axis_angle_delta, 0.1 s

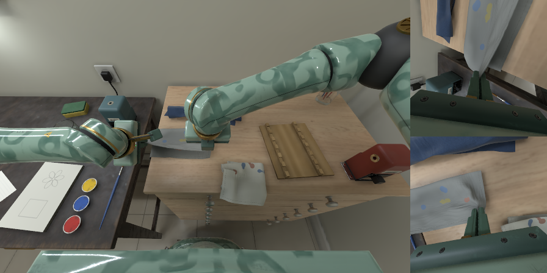R 432 -6 874, 25 0 -97, -1 -100 -1, 2. L 436 198 872, 55 0 -83, -83 0 -55, 2. Base. Head 0 55. Camera 173 0 1281, 57 0 -82, 0 -100 0

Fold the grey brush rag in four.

right position: -0.7 0.0 -1.1; rotation: -0.01 -1.00 0.00 1.0; gripper: 0.3
left position: -0.5 0.1 -1.2; rotation: 0.01 -1.00 0.00 0.7; gripper: 0.3
base: 0.0 0.0 0.0
